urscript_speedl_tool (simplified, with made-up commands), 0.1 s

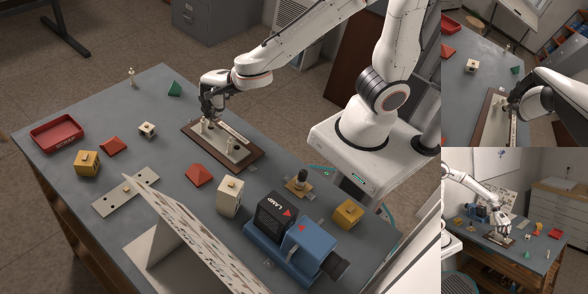R 19 771 849, -3 100 3, -49 -4 87, 1, tips 21 56 176, 34 76 178, 8 81 177, -14 61 79, -31 59 72. Camera 849, 4 73 68, 100 -6 0

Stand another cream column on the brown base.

speedl(in_tool([0.013, -0.009, 0.018, 0.00, 0.00, 0.00]), a=5)
rq_move(255)
set_thumb([0.000, 0.000, 0.000])
set_index([0.000, 0.000, 0.000])
set_middle([0.000, 0.000, 0.000])
set_ring([0.000, 0.000, 0.000])
set_little([0.000, 0.000, 0.000])
